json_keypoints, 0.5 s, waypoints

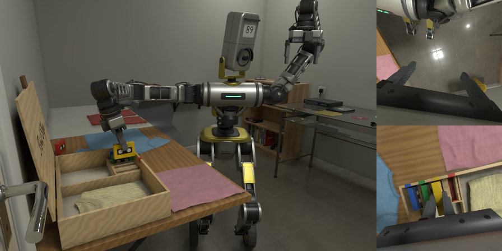R 491 -439 119, -13 23 -96, 88 48 -1, 16. L 224 258 408, 0 0 -100, 0 100 0, 110. Base. Camera 1303 -195 423, -96 -2 -27, -2 100 1
{"right": {"points": [506.3, -466.0, 234.3, 474.6, -447.3, 118.7, 506.5, -429.8, 118.5]}, "left": {"points": [223.5, 258.5, 527.8, 223.5, 323.5, 407.8, 223.5, 193.5, 407.9]}, "base": [0.0, 0.0, 0.000]}

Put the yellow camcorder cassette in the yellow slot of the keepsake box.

{"right": {"points": [506.1, -465.8, 220.5, 476.0, -446.2, 104.9, 504.6, -430.5, 104.7]}, "left": {"points": [223.4, 258.5, 527.9, 223.4, 323.5, 407.9, 223.4, 193.5, 407.9]}}
